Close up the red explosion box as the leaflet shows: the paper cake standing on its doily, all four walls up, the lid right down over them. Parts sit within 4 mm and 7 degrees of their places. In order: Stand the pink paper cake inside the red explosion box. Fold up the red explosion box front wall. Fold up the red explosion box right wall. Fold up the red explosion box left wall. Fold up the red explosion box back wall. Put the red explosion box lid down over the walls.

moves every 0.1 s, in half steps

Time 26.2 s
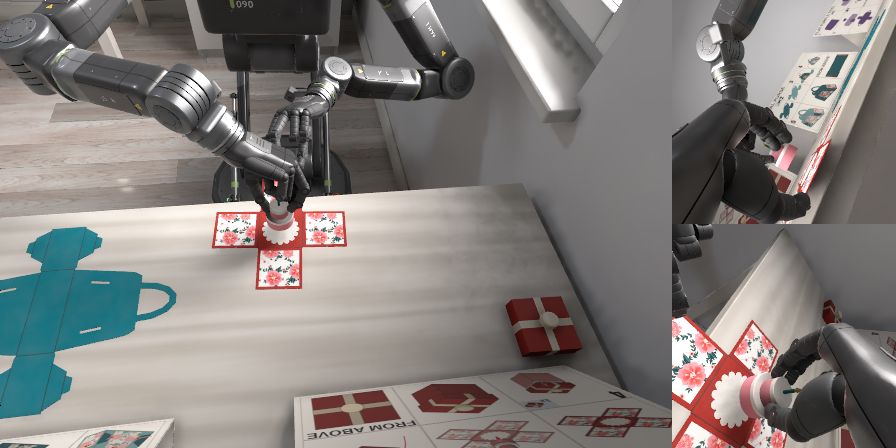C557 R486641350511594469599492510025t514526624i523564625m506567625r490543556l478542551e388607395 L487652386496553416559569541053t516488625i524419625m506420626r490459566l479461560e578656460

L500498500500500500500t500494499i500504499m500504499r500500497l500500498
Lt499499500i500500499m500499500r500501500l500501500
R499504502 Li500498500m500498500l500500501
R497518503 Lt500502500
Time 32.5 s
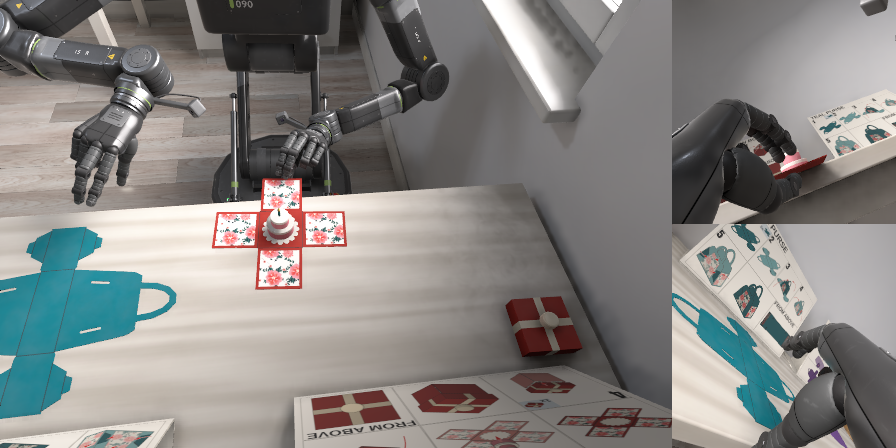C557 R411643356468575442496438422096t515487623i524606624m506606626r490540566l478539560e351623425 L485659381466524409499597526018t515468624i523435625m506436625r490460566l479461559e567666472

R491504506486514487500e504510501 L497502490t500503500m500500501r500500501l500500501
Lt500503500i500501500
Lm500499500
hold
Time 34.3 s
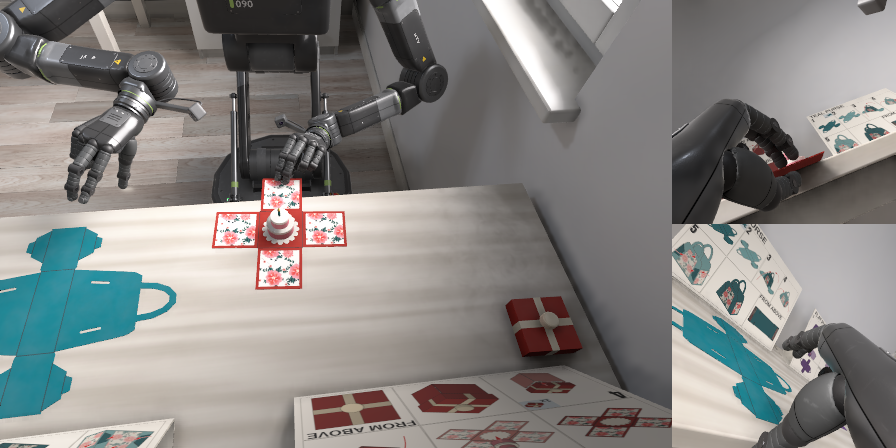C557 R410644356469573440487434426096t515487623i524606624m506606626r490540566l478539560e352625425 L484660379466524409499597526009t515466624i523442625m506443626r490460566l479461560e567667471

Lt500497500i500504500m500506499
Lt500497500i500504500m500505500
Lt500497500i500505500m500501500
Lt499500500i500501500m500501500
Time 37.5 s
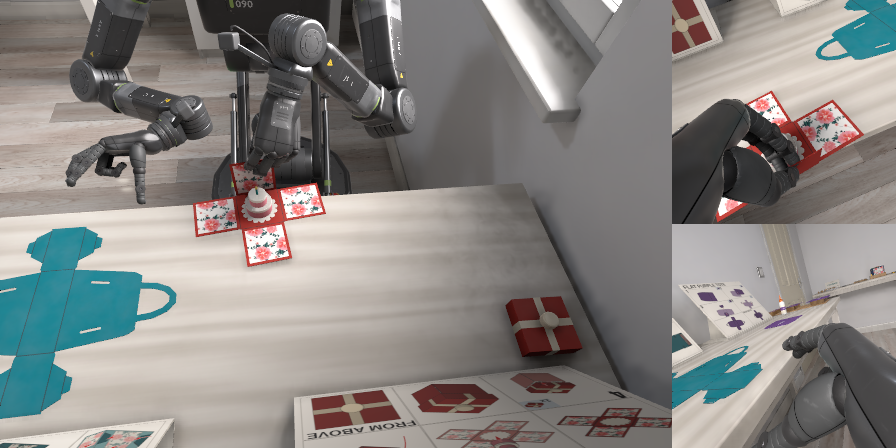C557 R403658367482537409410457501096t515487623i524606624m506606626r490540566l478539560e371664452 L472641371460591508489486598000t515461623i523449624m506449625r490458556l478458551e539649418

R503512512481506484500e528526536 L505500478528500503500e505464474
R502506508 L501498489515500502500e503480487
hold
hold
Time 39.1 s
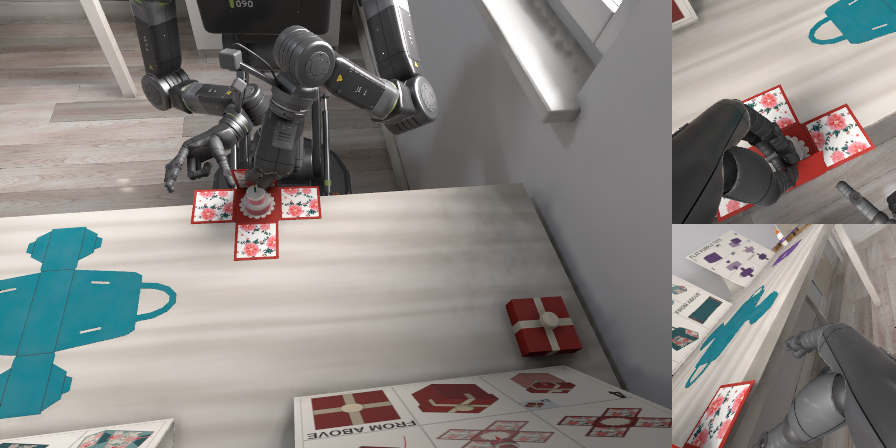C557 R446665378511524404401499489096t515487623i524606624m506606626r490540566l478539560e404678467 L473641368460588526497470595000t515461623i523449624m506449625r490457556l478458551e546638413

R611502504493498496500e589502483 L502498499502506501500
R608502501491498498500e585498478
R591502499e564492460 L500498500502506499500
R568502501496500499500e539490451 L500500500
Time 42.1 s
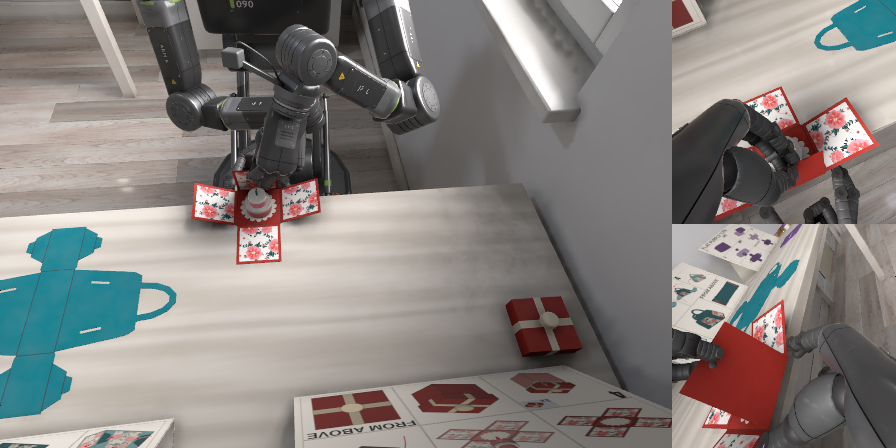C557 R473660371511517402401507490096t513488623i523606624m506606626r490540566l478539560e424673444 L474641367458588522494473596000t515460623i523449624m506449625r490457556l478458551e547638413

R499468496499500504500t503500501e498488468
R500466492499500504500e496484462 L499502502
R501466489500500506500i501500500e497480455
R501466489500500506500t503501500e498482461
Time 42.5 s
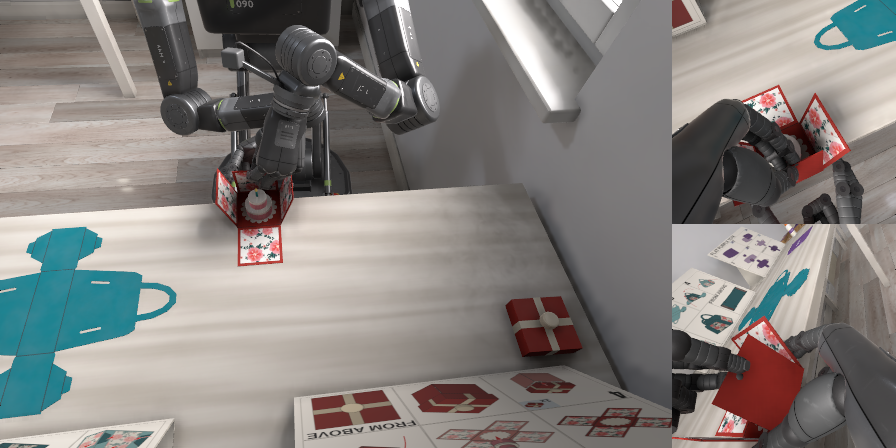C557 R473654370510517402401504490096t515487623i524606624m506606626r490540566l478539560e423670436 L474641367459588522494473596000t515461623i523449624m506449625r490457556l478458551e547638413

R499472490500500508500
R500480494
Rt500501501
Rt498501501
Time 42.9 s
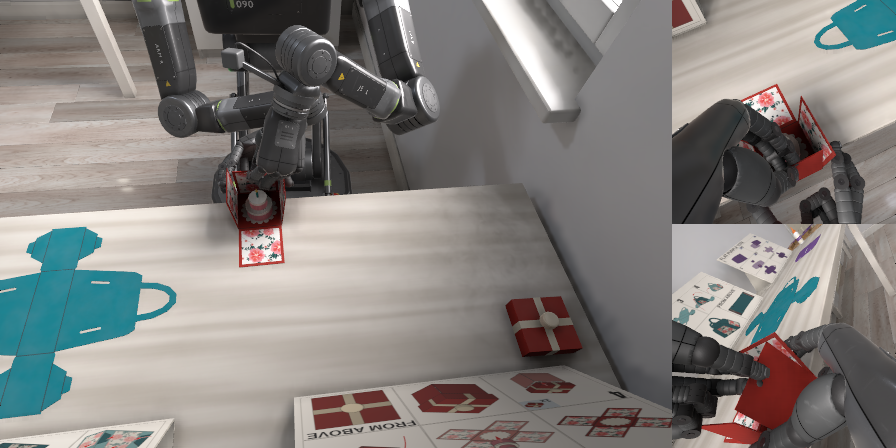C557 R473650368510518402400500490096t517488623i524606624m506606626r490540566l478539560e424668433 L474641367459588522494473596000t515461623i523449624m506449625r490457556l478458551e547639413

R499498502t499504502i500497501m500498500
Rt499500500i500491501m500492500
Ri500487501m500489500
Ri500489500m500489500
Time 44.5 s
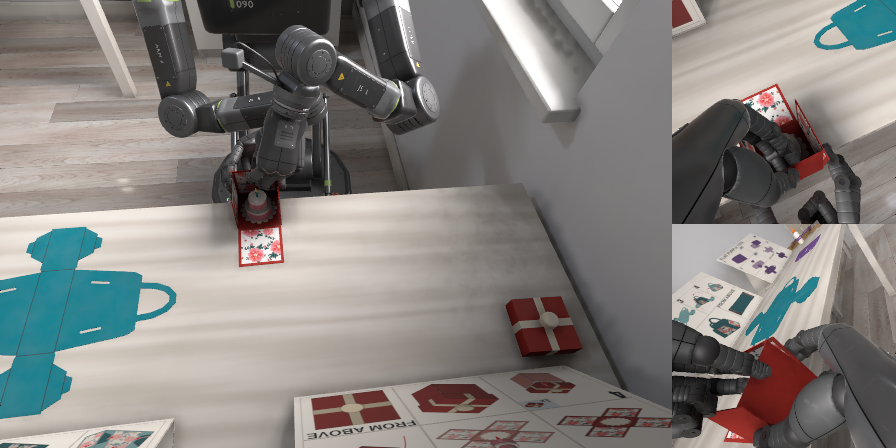C557 R473650368509518402400500490078t515501625i524594626m506595626r490541557l479540552e424668433 L474641367459588522494473596000t515463624i523448624m506448625r490457556l478458551e547639413

Rt500506500m500498500r499501499 Lt500501500i500497500m500498500
Ri500497500m500497500 Lt500502500i500497500m500497500
Rt500506500r500501499 Lt500503500i500497500m500497500
Rt500507500i499496500r500501499
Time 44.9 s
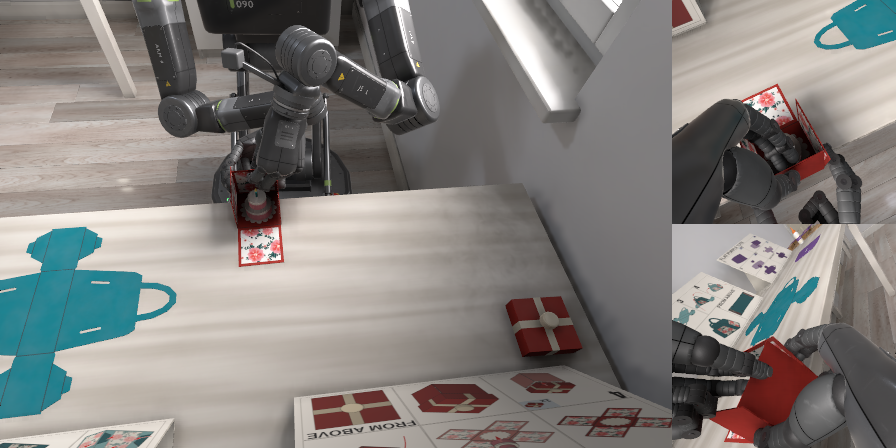C557 R473650368509518402400500490078t515502625i524594626m506594626r490542556l478542551e423668433 L474641367459588522494473596006t515465624i523444624m506445625r490457556l478458551e547639413

Ri499496500m500496499r500501499 Lt500501500i500497501m500495500r500501504l500501501
Ri500495500r500501499 Li501497501l500502505
Rt501508501m500496500 L499486502i501497501m500496500r500502507l500501504e502486493
R498498501 L499464502t500501500l500501502e508464481
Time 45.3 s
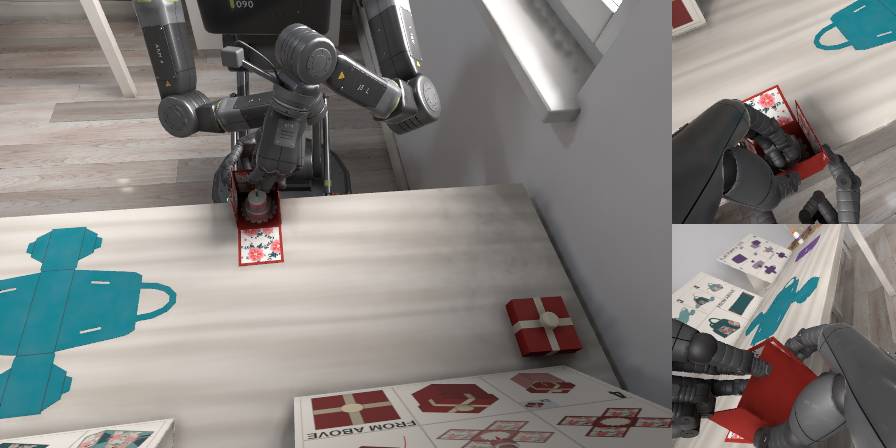C557 R473650368509518402400500490077t515501625i524593625m506594625r490543556l478542551e423668433 L474640367459588522494473596011t515466624i524441625m506440625r490459562l478460555e547638413

R499496498 L503448495497506497500t500504500i500496500m500496500r499499503l500500502e516444475
R499494496498500501500 L509446485496514493500m500497500r500500502e520432474
L514458474495524489500t500505500i500494500m500495500r500500502e519436478
R499496498 L517472469492530486500t500505500i500495500m500496500r500501502l501500502
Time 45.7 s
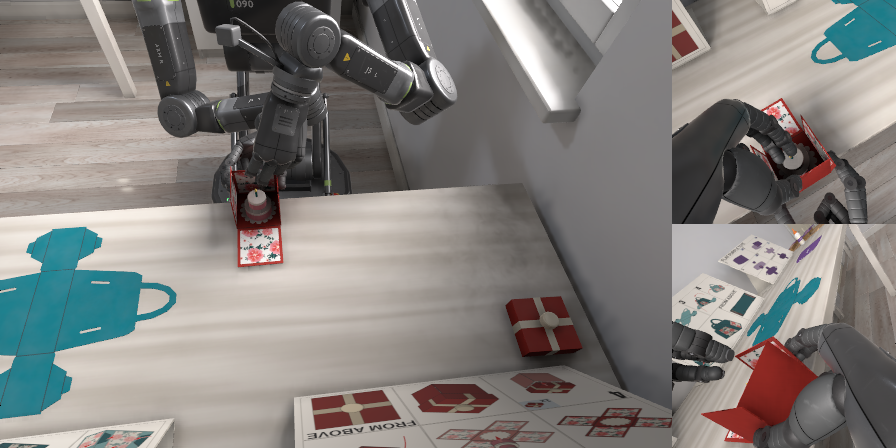C557 R473650367509517402400500490077t515501625i524593625m506594625r490543556l478542551e423668433 L476631364465591524501475597019t515470624i524437625m506436625r490459565l478460557e550626408

R499496496499500498500 L518484466490534484500t500505500i500495500m500495500
R501494496498500499500e498492486 L520486466490534484500t500505500i500495500m500495500
R501494496e497490482 L519486464490534486500t500504500i500495500m500495500l500501501
R498494494 L519486464490534484500t500506500i500494500m500494500
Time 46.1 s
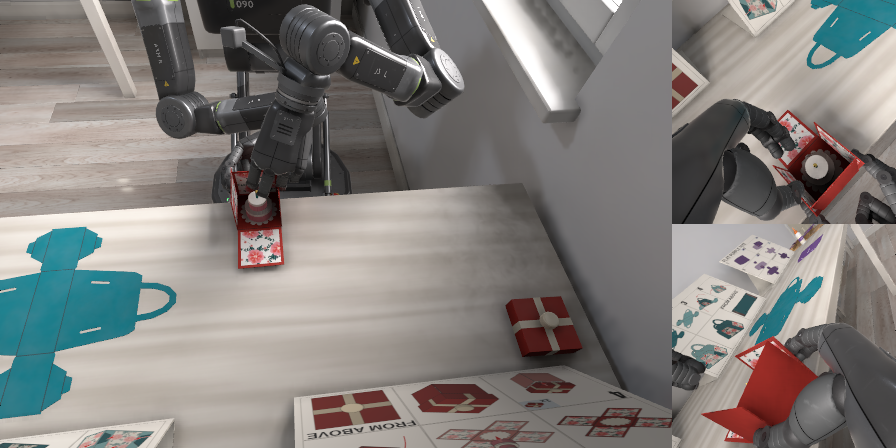C557 R474649366510516402400500490077t515501625i524593625m506594625r490543556l478542551e423667430 L481628356483595524525481595033t515477624i524429625m506429625r490460566l479461559e551619406

R498492494 L518488466490534484500
R498492494498500499500 L517486469492534484500t500507500i500494500m500494500
R500492494 L519486468492534484500i500496500m500496500
R500492492 L518490466490534484500t501507500i500493500m500493500
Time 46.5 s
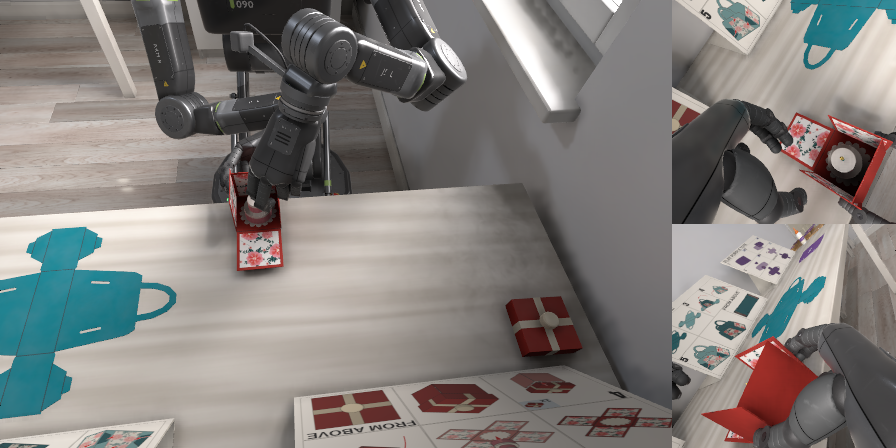C557 R474648364510515402400500490077t515501625i524593625m506594625r490543556l478542551e423666429 L486626348499598520545482588047t514484624i524422625m506422625r490460566l478461559e550613404

R500492494498502499500 L516494465490534486500t501504500i500496500m500497500
R500492494e500490485 L513500463490532486500t500507500i500493500m500493500
R500492494e497488480 L512516451493524489500m500495500
R498494494e495488483 L509540431
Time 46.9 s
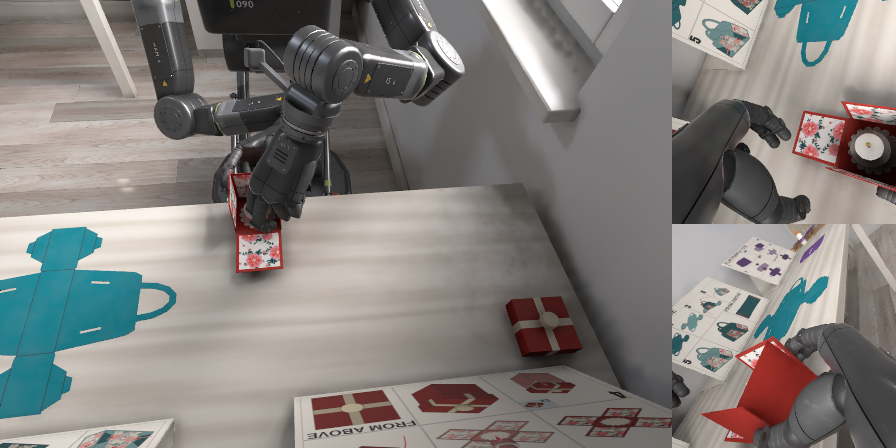C557 R474647363509514401400501491077t515501625i524593625m506594625r490543556l478542551e424664427 L489628339511598514560482578061t515491624i524415625m506415625r490460566l478461559e547609402

R499496496e499494490 L505562424498504499500
R499494496498500501500 L503572431
R499494498 L500572452
R499494498 L500570475
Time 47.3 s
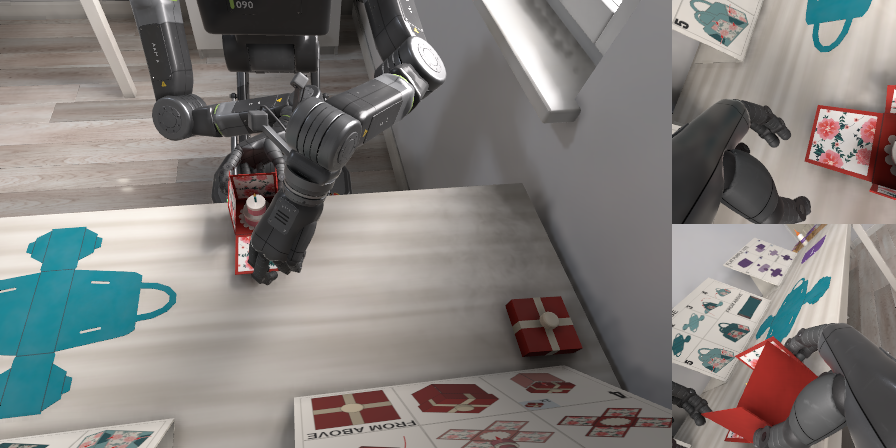C557 R474646362509513401400500491077t515501625i524593625m506594625r490543556l478542551e424664425 L490643326511598514561482577062t515492624i524415625m506414625r490460566l478461559e540611401

R499496498499500498500 L498566492
R499496498 L499560502
L499542504
L499520502
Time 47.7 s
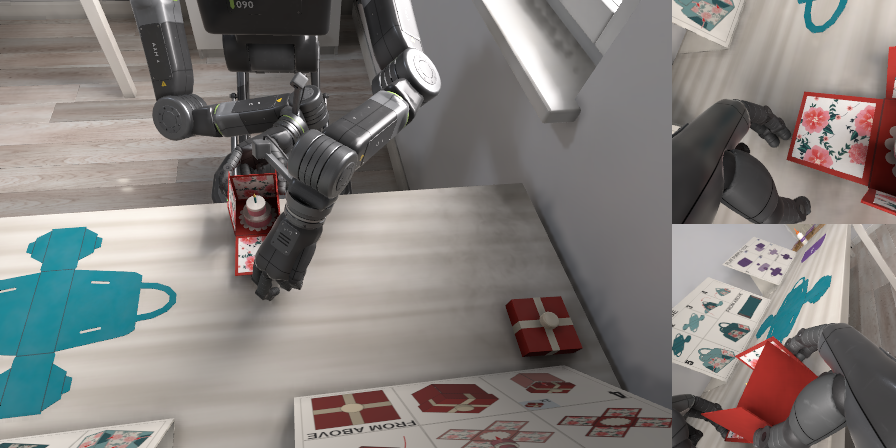C557 R474646361509513401400501491077t515501625i524593625m506594625r490543556l478542551e424663425 L490654326511598514560482578062t515492624i524415625m506414625r490460566l478461559e539617402

hold
hold
hold
L496492516
L493486527
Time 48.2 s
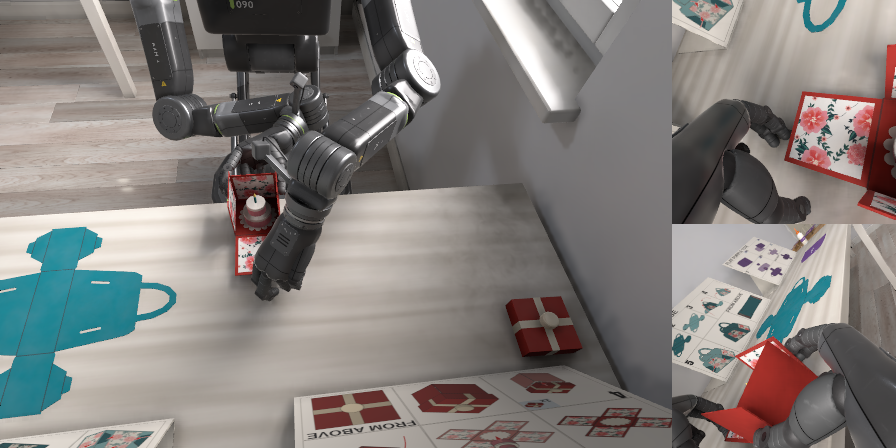C557 R474646361509513401400501491077t515501625i524593625m506594625r490543556l478542551e424663425 L489654326511598513560483578062t515492624i524415625m506414625r490460566l478461559e540618402

L494476524
L498468515
L497464511
L495462514502500501500e507480496
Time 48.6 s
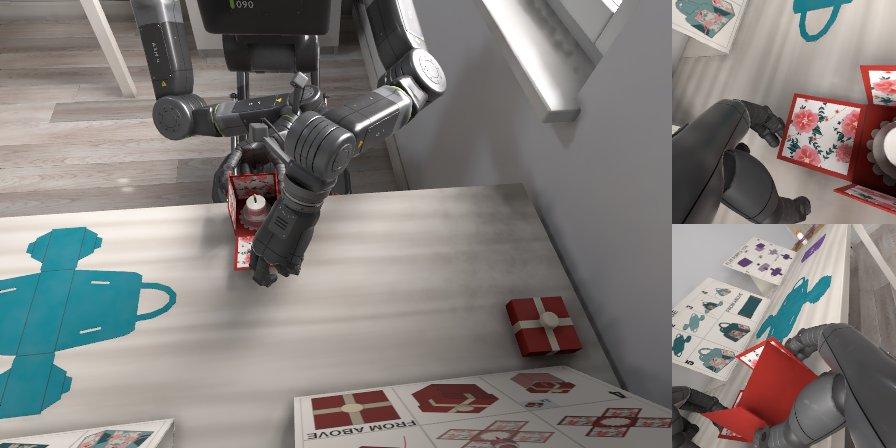C557 R474646361509513401400501491077t515501625i524593625m506594625r490543556l478542551e424663425 L489649330511598513560483578063t515492624i523414625m506414625r490460566l478461559e542617403

R500500500 L494464518
R500502500 L495468520
R500506500502502501500 L492476525i500501500
R500512500505502503500e501496498 L491484527
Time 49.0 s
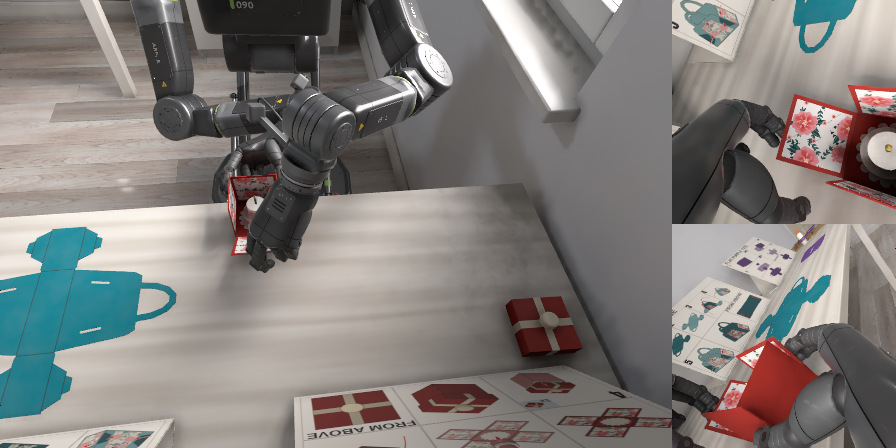C557 R474647361508514401400501492077t515501625i524593625m506594625r490543556l478542551e424664425 L488642333510598514560483578063t515492624i523414625m506414625r490460566l478461559e544615402

R502514499507500502500e501496498 L492490531
R501512498504500501500e502498499 L492492531i501501500
R499510498504500499500e502500501 L492492531
R500506500 L492490531
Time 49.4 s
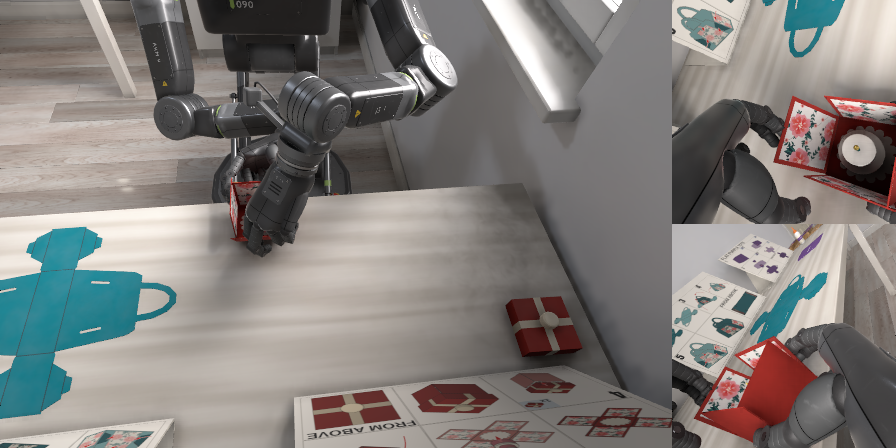C557 R474650360507517402400500492077t515501625i524593625m506594625r490543556l478542551e425663425 L486641339510598514560483578062t515492624i524415625m506414625r490460566l478461559e547616403

R498500501502500501500 L493488529
L495488526
R499498502 L497490521
L498494515
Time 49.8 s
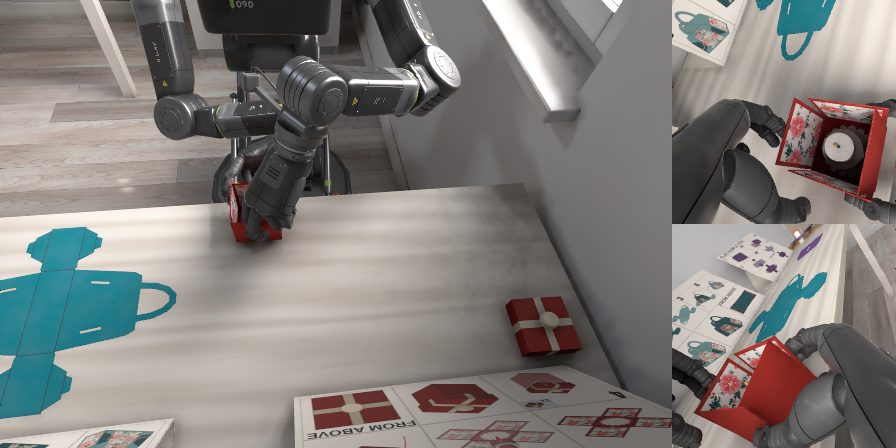C557 R474650360507518402400500492077t516501625i524593625m506594625r490543556l478542551e425663425 L485639344510598514560482578062t515492624i524415625m506414625r490460566l478461559e549617404

L498496509i499500500
hold
hold
hold
Rt499506500m500498499 L497492505498500499500
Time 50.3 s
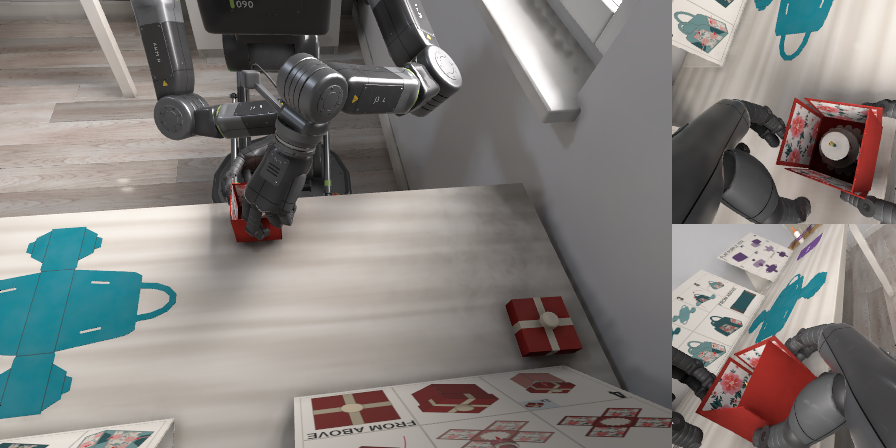C557 R474650360507518402400500492077t516501625i524593625m506594625r490543556l478542551e425663425 L485639345510598514560482578063t515492624i523415625m506414625r490460566l478461559e549617404

Rt499505500i499497501m500498500r500500501l500500501 L496488507
Rt499504500r500499503l500499502 L497490511
Rt499503500i500498500m500499500r500499503 L498494515
Rr500499503l501499502 L497496519
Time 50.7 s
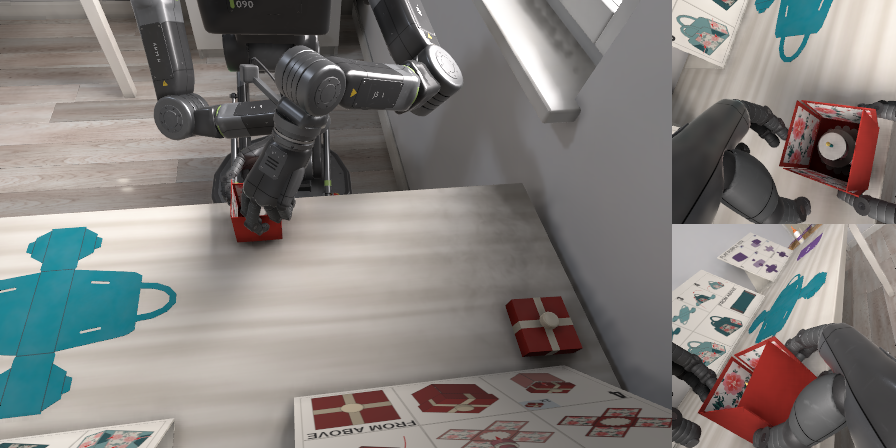C557 R474650360507518402400500492078t515501625i524593626m506594625r490542558l478541553e425663425 L485638347511599513560483578063t515492624i523415625m506414625r490460566l478461559e550617405

Rt500503500r500499503l501499502 L497496519
Rt500502500i500499500l501499502 L498498515
Rm500499500r500500502l500500502 L497498511i501501500
L498498507
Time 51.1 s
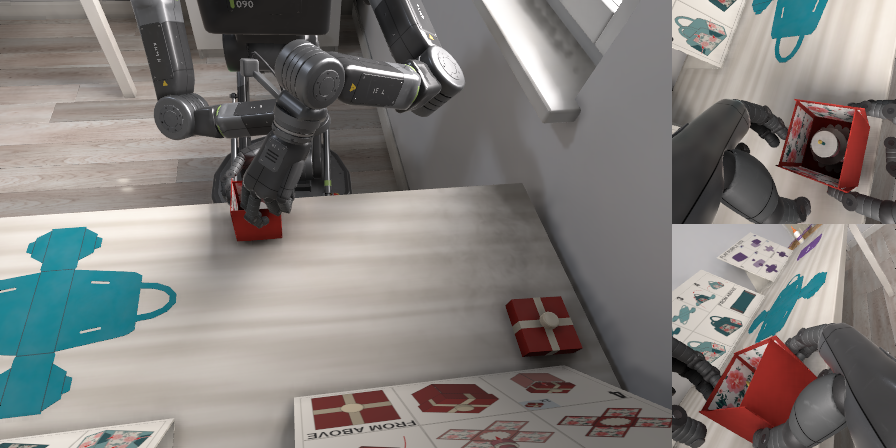C557 R474650361507518402400500492078t516500624i524594625m506594625r490541561l479540555e425663425 L484638350511599513560483578063t515492624i523414625m506414625r490460566l478461559e551618405

Rl500500501
Rr500500501
L499498502
hold
Rt499507501i500497501m500498500
Rt500511501i499495501m500496500r500500498l500501498
Rr500500497l501501498 L501488498
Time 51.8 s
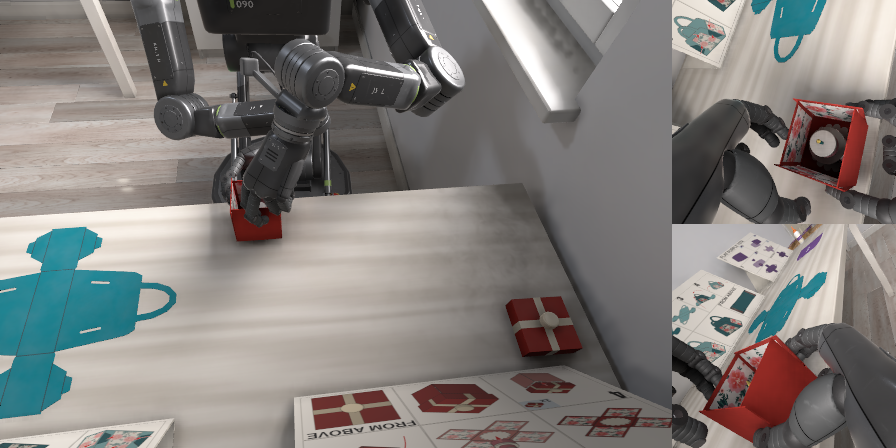C557 R474650360507518402400500492077t515501625i524593626m506594625r490541562l478540556e425663425 L484638350511599513560483578063t515492624i524414625m506414625r490460566l478461559e551618405

Rt500511500i500494500m500495500l501501498 L507470488
Rr500500497l500501498 L526452481
R498498501l500500498 L553440482500496500500
Rr499501497l500500498 L581450479495488497500t500499500i500501500m500501500
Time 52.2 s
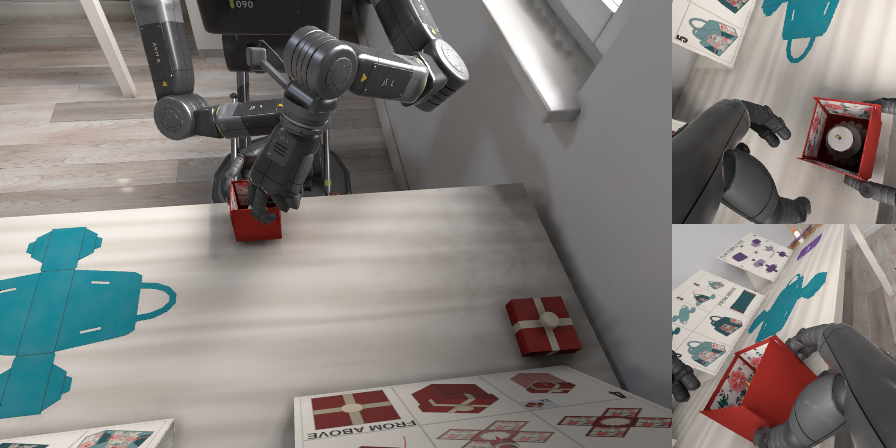C557 R474650360507518402400500492077t515502624i524593625m506594625r490541558l479541553e425663425 L490630347511598514560483578063t515492624i524415625m506414625r490460566l478461559e552613404

L598474470490480494500
L603496460489474490500t500496500i500502500
Rt500510501r500501499l500501499 L604504456489470490500t501492500i500504500m500503500r500500499l501500499
L606506455487470491500t500498500i500501500m500501500r500500501l501500500
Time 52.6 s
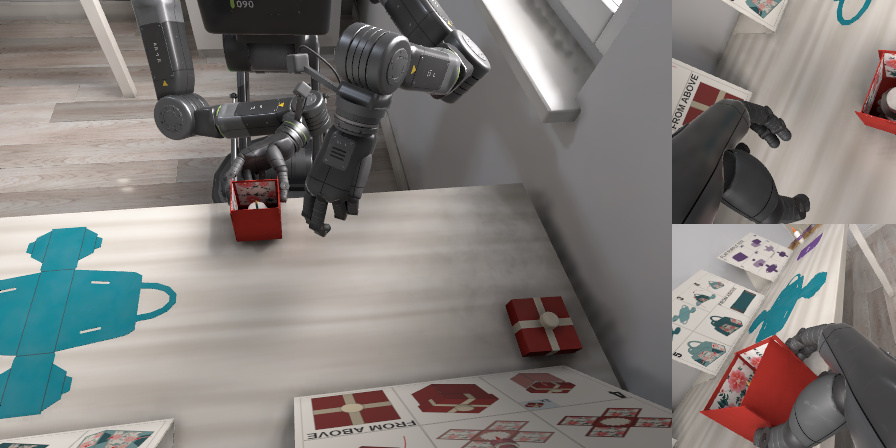C557 R474650360507518402400500492077t515502624i524593625m506594625r490542557l478541552e425663425 L510627339514599509545486588057t515488624i524417625m506416625r490460566l479461559e561611408

L606506455487470491500i500501500m500502500r500500501
L604506456487472491500t500501500i500501500m500502500l500500501
L602506457487472491500e529492517
L602506457487472491500t500498500
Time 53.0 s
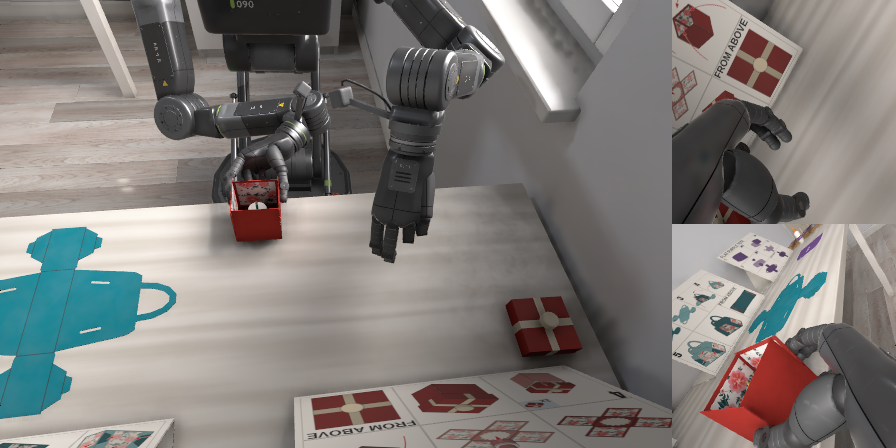C557 R474650360507518402400500492077t515502625i524593625m506593625r490543556l478542551e425663425 L532629330518598504525491596054t515488624i524418625m506418625r490460566l479461560e568610412

L602504457487470491500t500493500i500503500m500503500r500500498l500500499
L602506457487470489500t500498500i500501500m500501500r500500499l500499500
L602506457485470490500t500495500i500503500m500503500r500500499l500500499
L604506456485472491500t500501500r500500501l500500501
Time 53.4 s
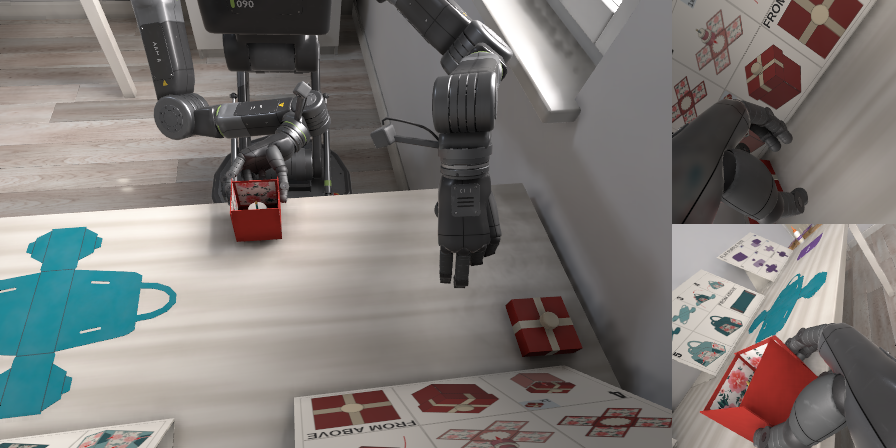C557 R474650360507518402400500492077t515502625i524593625m506593625r490543556l478542551e424663425 L554631320524597500504499600048t515483624i524420625m506420625r490460565l478461559e570609413

L604506456487472491500i500501500m500501500
L604506456487470491500t500501500i500501500m500501500
L602506455487470489500
L593504459487474491500t500498500m500501500
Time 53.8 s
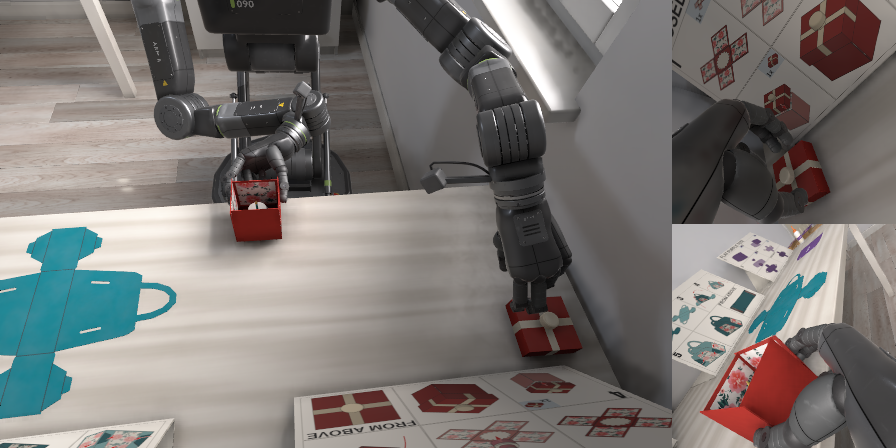C557 R474650360507518402400500492077t515502625i524593625m506593625r490543556l478542551e424663425 L576633311530595498484507598047t515484624i524422625m506422625r490460566l478461560e568607411

L578504465490478492500t500493500i500503500m500503500r500500498l501500498
L552502478492484494500t500499500i500501500m500501500r500500499l501500500
L520500491t500502500r500500501
Lr500500501l500500501
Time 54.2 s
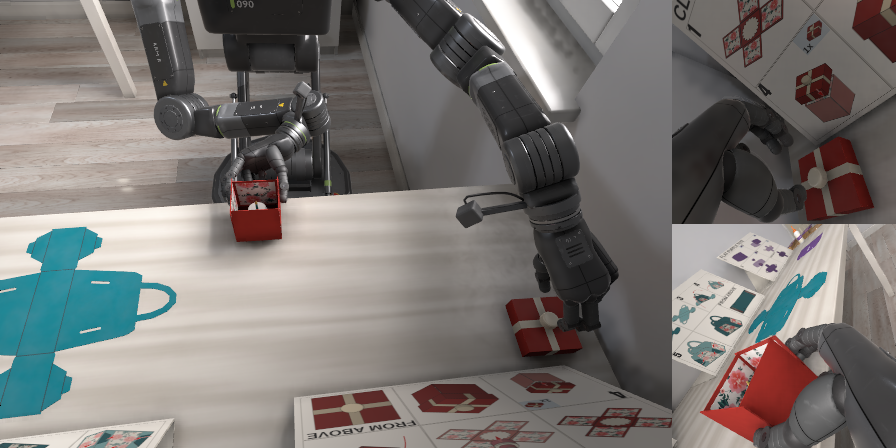C557 R474650360507518402400500492077t515502625i524593625m506593625r490543556l478542551e424663425 L589634306533594497473513595043t515481624i524424625m506424625r490460566l479461559e563604408

L496496501498500499500
hold
Rt501511501i499494501
hold
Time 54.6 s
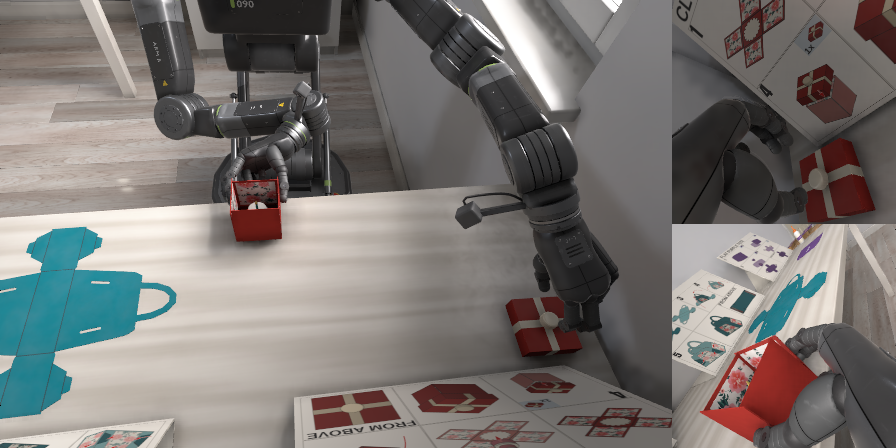C557 R474650360507518402400500492077t515502625i524593625m506593625r490543556l478542551e424663425 L589634305534594496473514595045t515483624i524424625m506424625r490460566l479461560e563604408

hold
L497494503
hold
L496494501
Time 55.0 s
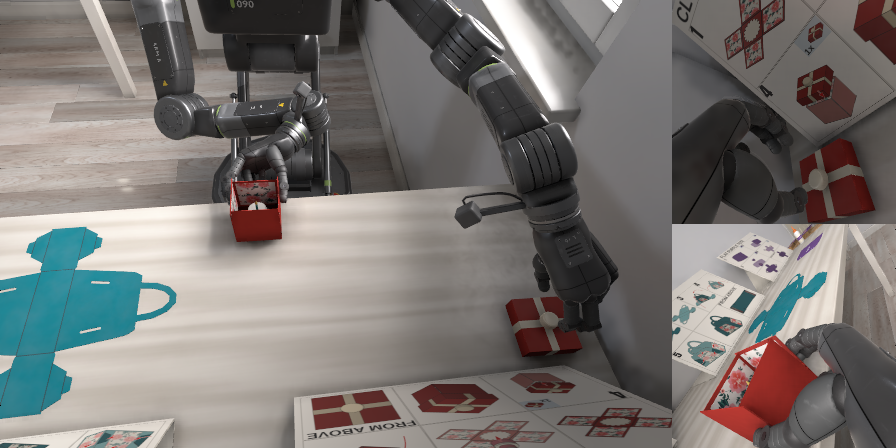C557 R474650360507518402400500492077t515502625i524593625m506593625r490543556l478542551e424663425 L588634305534594496473514595045t515483624i524424625m506424625r490460566l479461560e563604408

hold
hold
hold
L505518505
